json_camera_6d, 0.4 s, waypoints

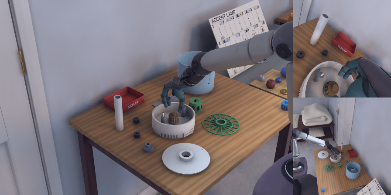R 99 32 1443, 2 86 52, -69 -36 63, 46, tips 15 16 124, 24 77 126, 6 77 125, -10 40 67, -21 39 60. Base. Camera 867, -2 -86 -52
{"arm": {"position": [0.099, 0.032, 1.443], "rotation": [-0.723, 0.371, -0.583, -0.690, -0.359, 0.629], "gripper": 0.046, "thumb": [0.015, 0.016, 0.124], "index": [0.024, 0.077, 0.126], "middle": [0.006, 0.077, 0.125], "ring": [-0.010, 0.040, 0.067], "little": [-0.021, 0.039, 0.060]}, "base": [0.000, 0.000, 0.000]}

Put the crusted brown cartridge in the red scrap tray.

{"arm": {"position": [0.100, 0.064, 1.462], "rotation": [-0.723, 0.370, -0.583, -0.690, -0.358, 0.628], "gripper": 0.037, "thumb": [0.015, 0.021, 0.124], "index": [0.024, 0.071, 0.126], "middle": [0.006, 0.072, 0.125], "ring": [-0.010, 0.041, 0.066], "little": [-0.021, 0.039, 0.059]}, "base": [0.000, 0.000, 0.000]}
